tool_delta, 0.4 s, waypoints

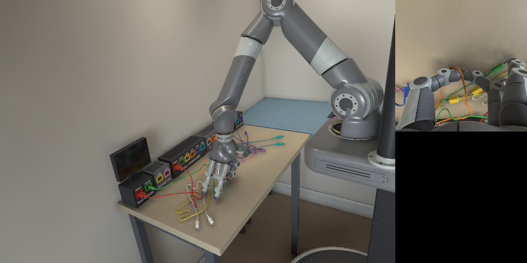R 35 634 955, -4 100 -4, -64 -5 -76, 0, tips 0 -11 159, 30 109 170, 0 7 161, -30 106 172. Base. Camera 653, -5 40 92, 99 13 0

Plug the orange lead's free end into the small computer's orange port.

R526489508500500511501t500506496i500497502m500489494r500503498 B500500500
